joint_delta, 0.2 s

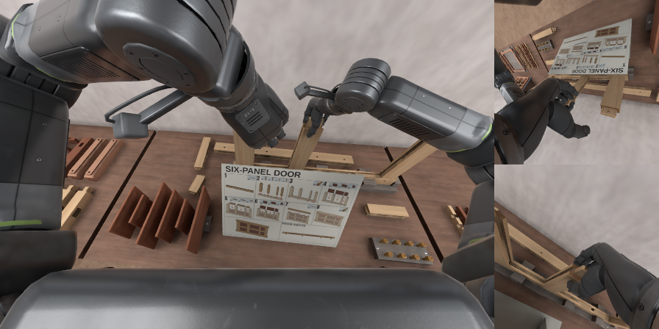R joints 78 53 -70 120 57 -87 67, 460 -197 307, -2 4 -100, 100 -6 -2, 27, tips 15 24 124, 22 65 126, 4 65 125, -13 65 122, -28 62 109. L joints 104 19 -64 128 86 -95 -43, 323 -5 461, 86 1 -51, 40 61 69, 70, tips 15 -4 124, 21 -90 125, 4 -89 125, -12 -90 122, -28 -91 108. Torso joints 390. Base. Head 0 55. Camera 63 -1 673, 57 0 -82, 0 -100 0

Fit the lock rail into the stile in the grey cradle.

R500500500500500501500504t500498500i500503500m500503500r500503500l500504500 Lt500500500i500500500r500500500l500500500 B500500500
